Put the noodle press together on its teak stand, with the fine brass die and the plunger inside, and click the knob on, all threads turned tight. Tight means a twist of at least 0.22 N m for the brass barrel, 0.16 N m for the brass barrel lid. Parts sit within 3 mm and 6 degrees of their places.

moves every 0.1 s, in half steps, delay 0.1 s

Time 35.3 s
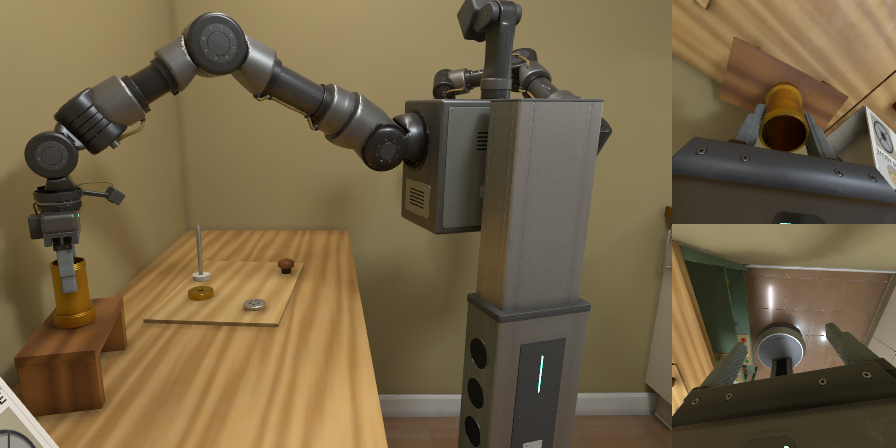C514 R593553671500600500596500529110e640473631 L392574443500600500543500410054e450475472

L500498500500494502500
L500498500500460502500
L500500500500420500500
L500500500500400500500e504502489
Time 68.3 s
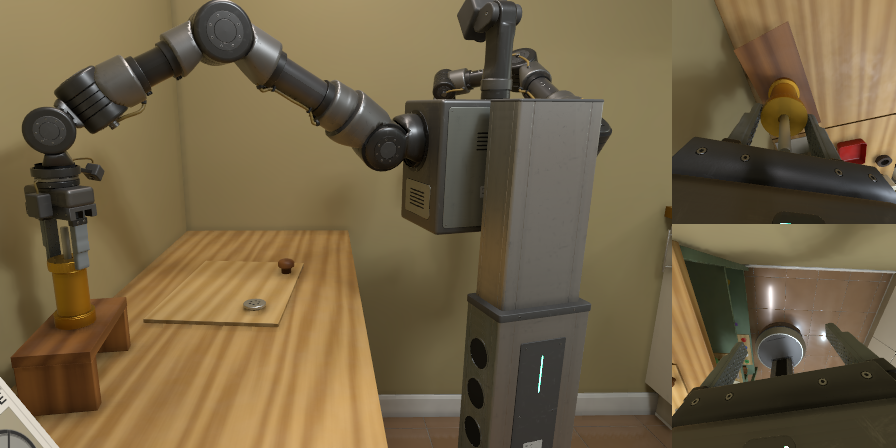C514 R593553670500600500596500529110e640473631 L393564443500600500584500446060e453470473

L502500502500586500500
L502500502500556500510
L502500502500526500507
hold
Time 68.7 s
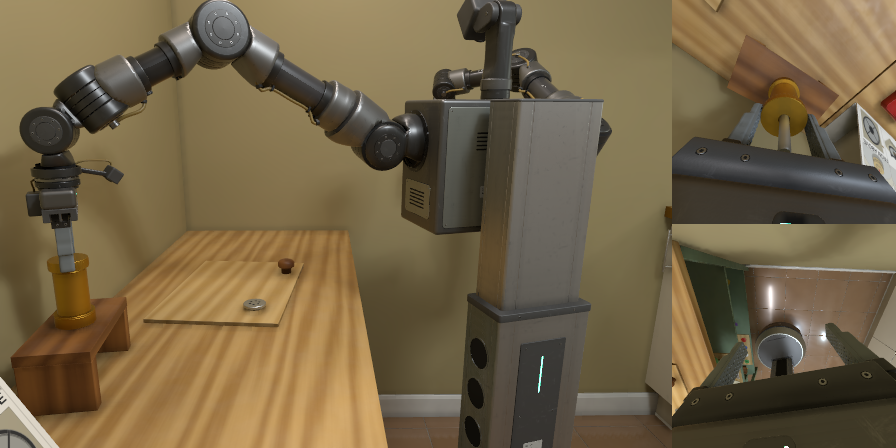C514 R593553670500600500596500529110e640473631 L392564443500600500543500410060e451470476

L500500500500500500500
L500498498500492500500
L500500498500456500500
L500500500500416500500
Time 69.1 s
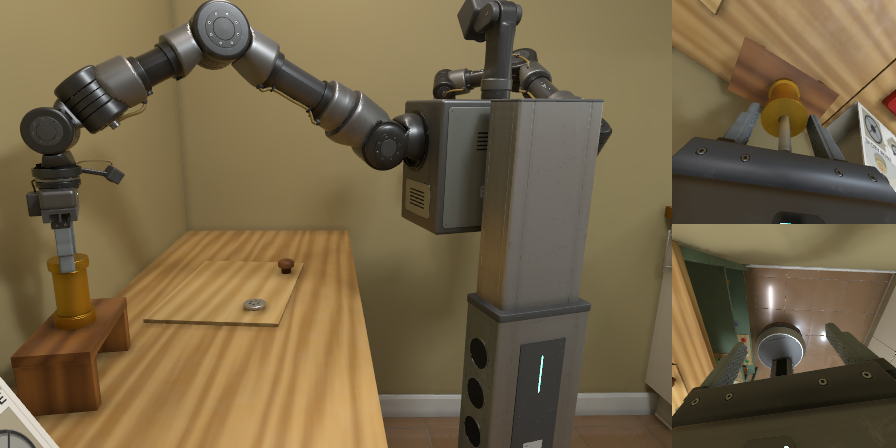C514 R593553671500600500596500529110e640473631 L393564443500600500547500412067e451470476

L500498500500396500500
L500498500500392500500
L500498500500390500500
L500500500500390500500
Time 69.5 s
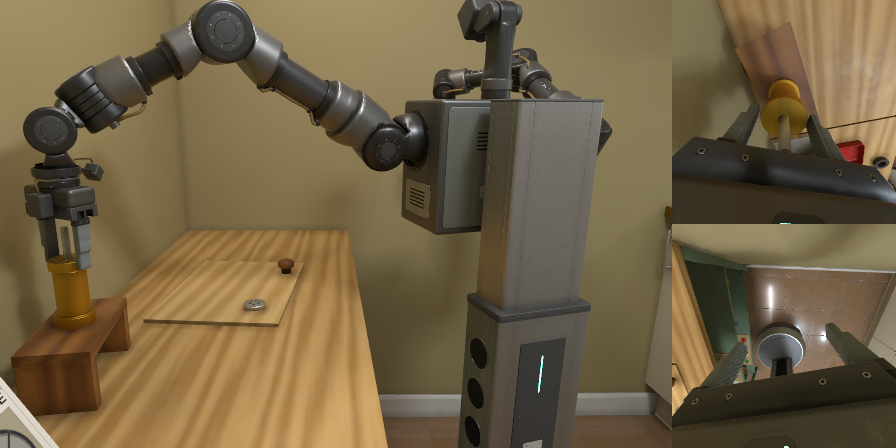C514 R593553671500600500596500529110e640473631 L393564443500600500594500467067e453470472

L500500500500392500500
L500500500500392500500
L502500500500392500500e503508485
L502500500500392500500
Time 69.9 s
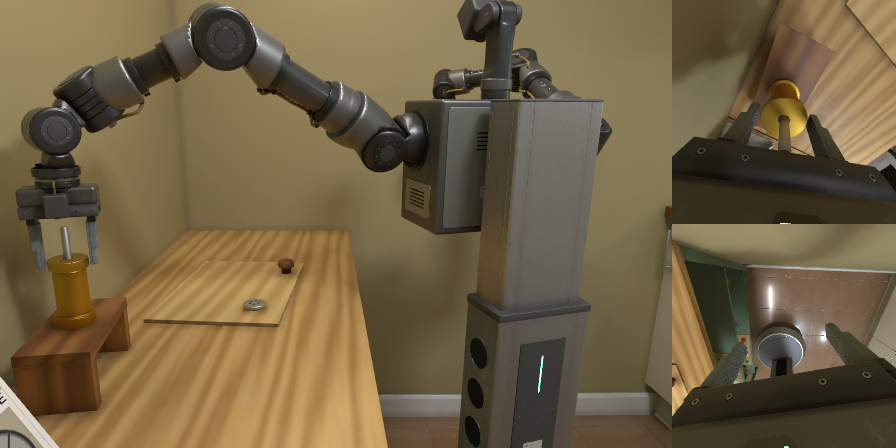C514 R593553670500600500596500529110e640473631 L392564443500600500590500544067e455471468

L500498500500392500500
L500498500500390500500
L500500500500392500500
L500500500500392500500
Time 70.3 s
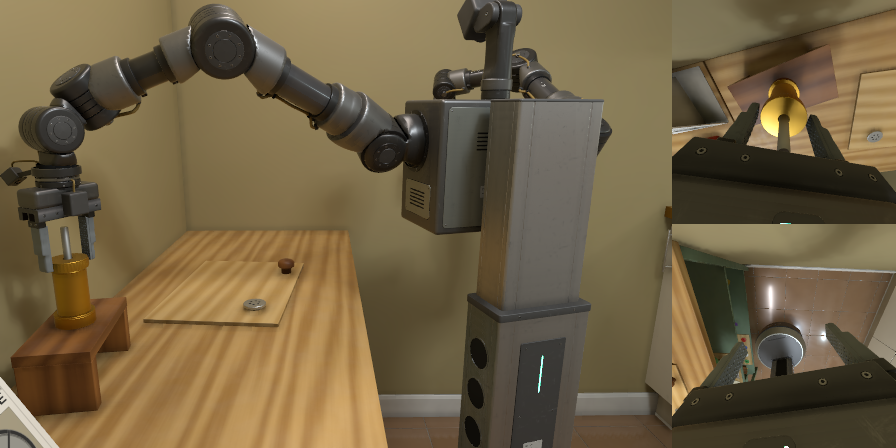C514 R593553671500600500596500529110e640473631 L393564443499600500533500594067e455474464

L500502500500392498500
L502500500502400498500
L500500500500434500500
Le502498498
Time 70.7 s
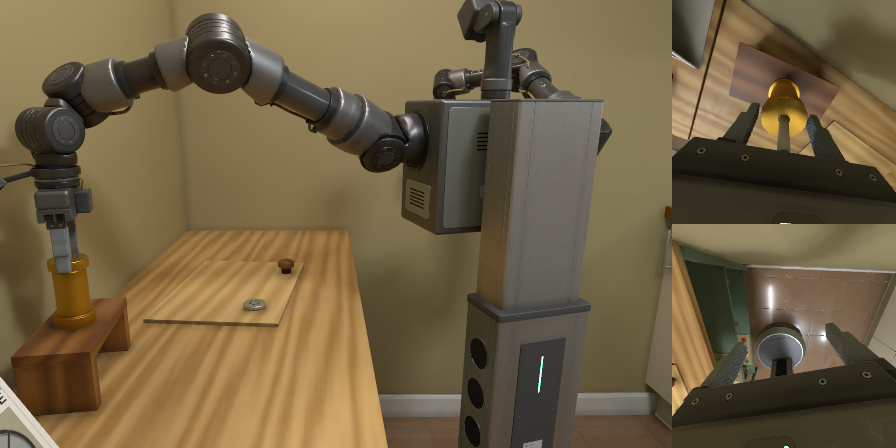C514 R593553671500600500596500529110e640473631 L393564443500600500461500592067e455479461

hold
L502498500500502500460
L500500502500500500460
L500500500500500500460
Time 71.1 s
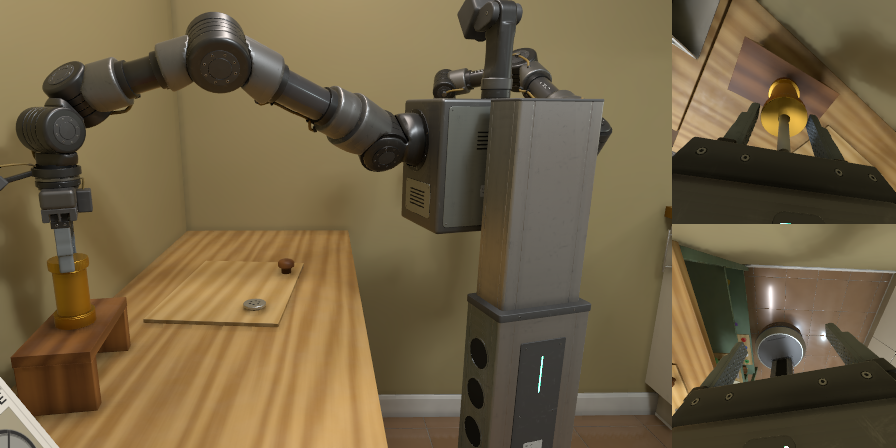C514 R593553671500600500596500529110e640473631 L393564443500600500457500590060e455479460

L500500500500500500490
L500500500500508500490
L500500500500544500490
L500500500500584500500
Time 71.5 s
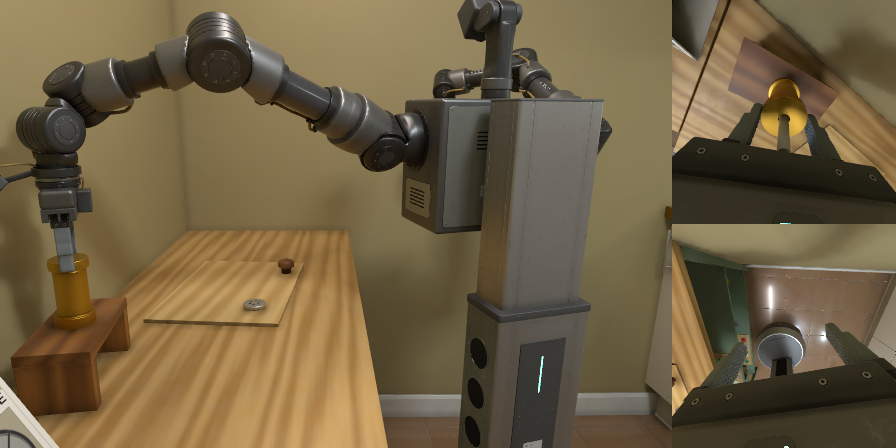C514 R593553671500600500596500529110e640473631 L393564443500600500461500592060e455479460

L500500500500606500500
L500500500500608500500
L500500500500608500500
L500500500500608500500
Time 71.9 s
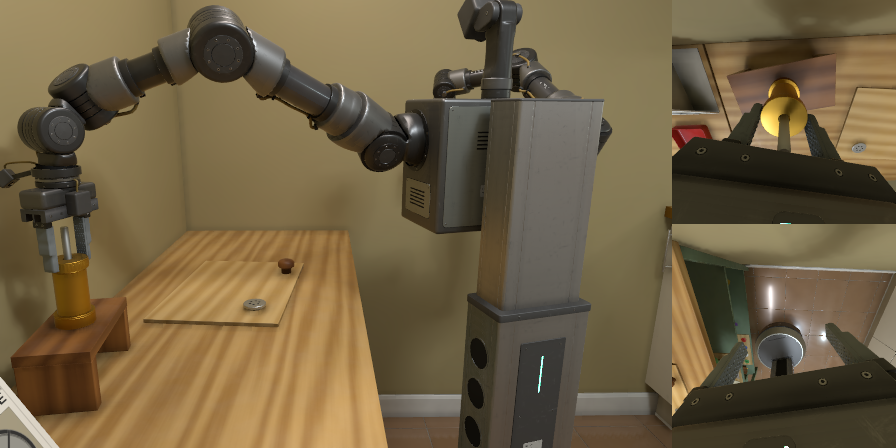C514 R593553671500600500596500529110e640473631 L393564443500600500534500594060e455475463

L500500500500610500500
L500500500500610500500
L500500502500608500500e493486528
L500500502500608500500
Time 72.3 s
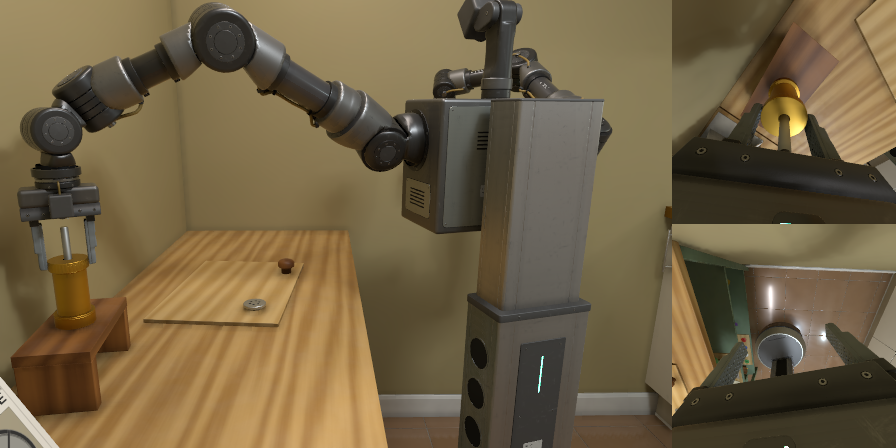C514 R593553670500600500596500529110e640473631 L393565443500600500591500542060e455472466

L500500502500608500500
L500500502498608500500
L500500502498610500500
L500500502500610500500
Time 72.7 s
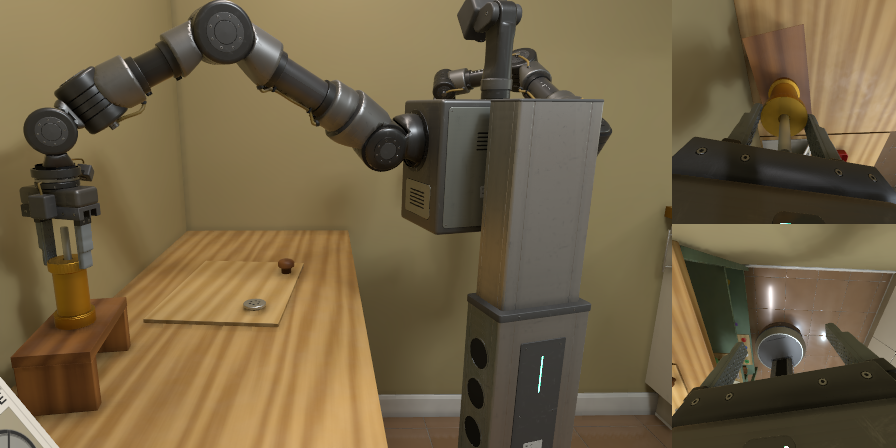C514 R593553670500600500596500529110e640473631 L393565443500600500594500465060e453470472

L502500502500608500500
L502500502500602500500
L502500502500566500500
hold
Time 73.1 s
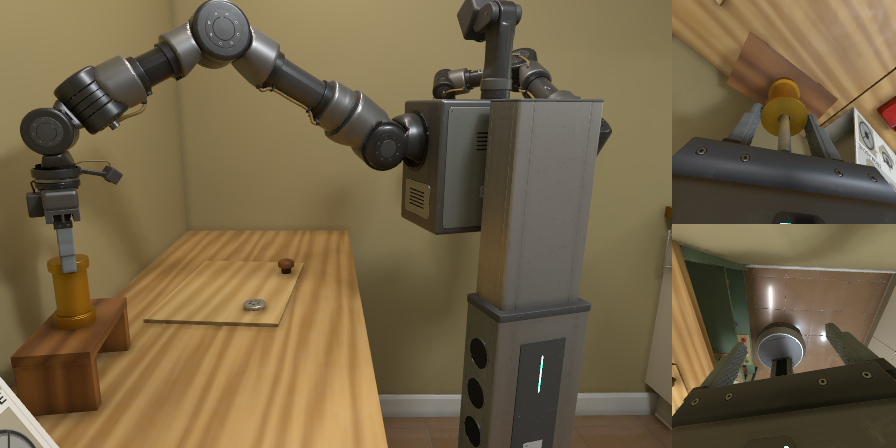C514 R593553670500600500596500529110e640473631 L392565443500600500546500411060e451470476

hold
hold
L502500502500498500510
L502500502500498500507
hold
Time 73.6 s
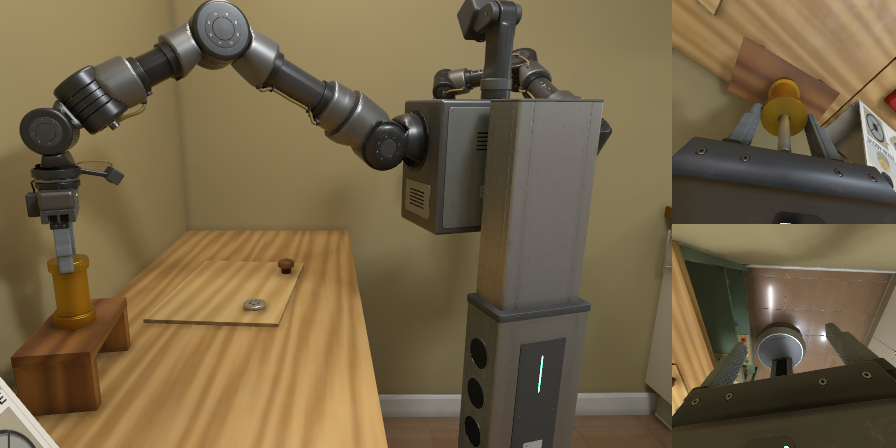C514 R593553670500600500596500529110e640473631 L392565443500600500542500409060e451470476

hold
L500498498500476500500
L498500498500434500500
L498500498500404500500
